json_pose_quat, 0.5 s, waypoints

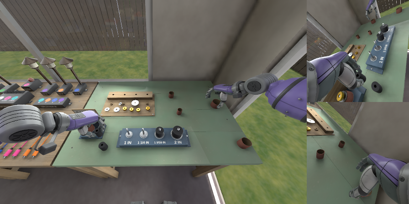R 544 -342 100, 0 1 -100, 94 34 0, 68, tips 15 5 124, 24 88 126, 6 88 126, -10 40 66. L 353 242 116, 0 0 -100, -80 60 0, 18, tips 15 -29 124, 24 -62 125, 6 -62 125, -10 -42 56. Base. Head 0 48. Camera 150 0 529, 67 0 -74, 0 -100 0
{"right": {"position": [0.544, -0.342, 0.100], "rotation": [0.004, -0.574, -0.819, -0.002], "gripper": 0.068, "thumb": [0.015, 0.005, 0.124], "index": [0.024, 0.088, 0.126], "middle": [0.006, 0.088, 0.126], "ring": [-0.010, 0.040, 0.066]}, "left": {"position": [0.353, 0.242, 0.116], "rotation": [0.002, -0.447, 0.895, 0.001], "gripper": 0.018, "thumb": [0.015, -0.029, 0.124], "index": [0.024, -0.062, 0.125], "middle": [0.006, -0.062, 0.125], "ring": [-0.010, -0.042, 0.056]}, "base": [0.000, 0.000, 0.000], "head": [-0.001, 0.837]}

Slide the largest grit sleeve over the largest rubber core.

{"right": {"position": [0.591, -0.410, 0.065], "rotation": [0.002, -0.704, -0.711, 0.000]}, "left": {"position": [0.377, 0.127, 0.135], "rotation": [0.001, -0.345, 0.938, 0.001], "gripper": 0.003, "thumb": [0.016, -0.041, 0.121], "index": [0.023, -0.055, 0.124], "middle": [0.006, -0.058, 0.123], "ring": [-0.010, -0.042, 0.057]}}
